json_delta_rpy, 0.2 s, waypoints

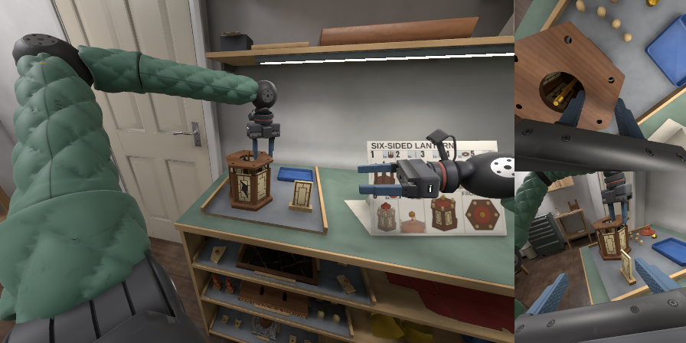R 583 148 217, -30 92 -26, 95 31 0, 110. L 574 486 192, 0 0 -100, 88 -48 0, 48. Base. Camera 125 68 419, 64 64 -43, 71 -71 0

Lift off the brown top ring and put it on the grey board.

{"right": {"position": {"x": -0.1, "y": 0.0, "z": 0.0}}, "left": {"position": {"x": 1.2, "y": -0.6, "z": 24.8}, "rotation": {"roll": 0.1, "pitch": 0.0, "yaw": 0.0}, "grip": 0.34}, "base": {"forward": 0.0, "left": -0.1, "turn_left": 0.0}}
